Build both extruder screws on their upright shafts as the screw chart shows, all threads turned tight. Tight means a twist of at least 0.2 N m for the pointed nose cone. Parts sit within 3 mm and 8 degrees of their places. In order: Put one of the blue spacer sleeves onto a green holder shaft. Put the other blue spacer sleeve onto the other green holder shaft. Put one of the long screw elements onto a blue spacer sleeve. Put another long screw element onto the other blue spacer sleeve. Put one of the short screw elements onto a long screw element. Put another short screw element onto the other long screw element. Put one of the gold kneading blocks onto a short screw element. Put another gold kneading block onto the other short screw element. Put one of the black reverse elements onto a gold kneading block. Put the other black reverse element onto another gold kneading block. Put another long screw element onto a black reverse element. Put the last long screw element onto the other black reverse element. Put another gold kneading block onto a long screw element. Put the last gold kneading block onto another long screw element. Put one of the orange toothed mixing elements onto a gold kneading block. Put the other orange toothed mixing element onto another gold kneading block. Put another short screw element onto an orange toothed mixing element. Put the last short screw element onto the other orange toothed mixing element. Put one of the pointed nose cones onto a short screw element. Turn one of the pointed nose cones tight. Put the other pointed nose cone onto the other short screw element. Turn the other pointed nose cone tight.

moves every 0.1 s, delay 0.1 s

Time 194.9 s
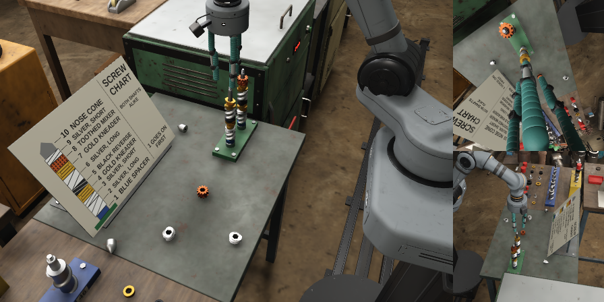C544 R500640461500600500598500480047e548544435

R483530462499503500500
R484535465499502500500
R485537468500502501500
R486539470500502501500
R487540471500502501500
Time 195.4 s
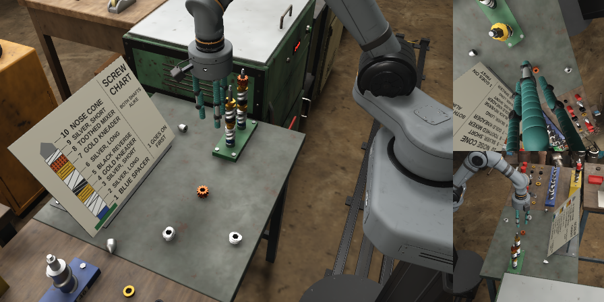C544 R492659442500600500597500475047e534550428

R487541472500502500500
R487541472500502501500
R487541473500502501500
R490542477500502501500
R493543485
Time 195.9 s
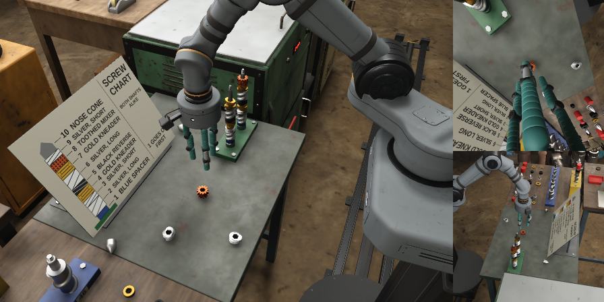C544 R485681427501600500596499471047e519563421

R497538493
R499528499e491522501
R500516501e497514502
R500507501e501506502
R500501500
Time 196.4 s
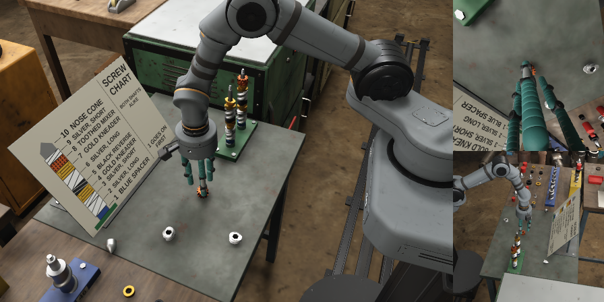C544 R483697424500600500596500471047e514573420

hold
hold
R500506500
R501512499
R501515499
